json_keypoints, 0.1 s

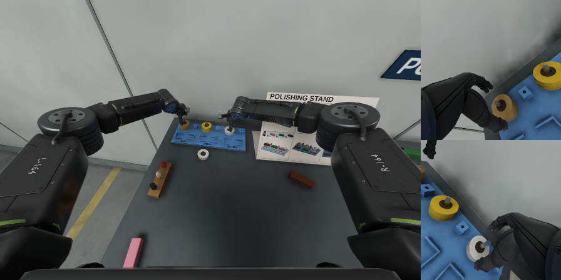R 677 -102 72, 3 2 -100, 100 1 3, 66, tips 12 0 105, 20 78 105, 6 79 105, -8 33 55, -18 33 50. L 713 142 83, 4 -3 -100, -99 12 -4, 66, tips 13 0 105, 20 -79 106, 6 -79 105, -8 -34 55, -18 -33 50. Base. Head 0 48. Camera 135 0 559, 67 0 -75, 0 -100 0
{"right": {"points": [673.3, -103.9, 192.1, 633.9, -102.0, 70.9, 719.8, -101.4, 73.4], "thumb": [12.4, 0.0, 104.6], "index": [20.1, 78.1, 105.3], "middle": [5.7, 78.9, 105.5], "ring": [-8.4, 33.4, 55.2], "little": [-18.0, 33.0, 50.3]}, "left": {"points": [708.0, 146.1, 203.2, 669.8, 147.0, 81.5, 755.6, 137.0, 85.2], "thumb": [13.0, 0.4, 104.6], "index": [19.8, -78.7, 105.6], "middle": [5.8, -78.7, 105.4], "ring": [-8.2, -34.0, 55.5], "little": [-18.3, -33.1, 49.9]}, "base": [0.0, 0.0, 0.000], "head": [-0.001, 0.837]}

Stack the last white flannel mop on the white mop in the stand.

{"right": {"points": [654.7, -86.2, 222.4, 614.0, -87.7, 101.5, 700.0, -81.9, 103.2], "thumb": [12.2, 0.1, 104.7], "index": [20.1, 78.3, 105.3], "middle": [5.7, 79.3, 105.5], "ring": [-8.4, 33.4, 54.9], "little": [-17.5, 33.1, 49.6]}, "left": {"points": [677.7, 154.4, 230.5, 638.4, 159.1, 109.2, 723.7, 143.0, 112.0], "thumb": [13.1, 0.7, 104.5], "index": [19.8, -78.8, 105.6], "middle": [5.7, -79.2, 105.4], "little": [-18.1, -33.1, 50.0]}, "base": [0.0, 0.2, 0.000]}
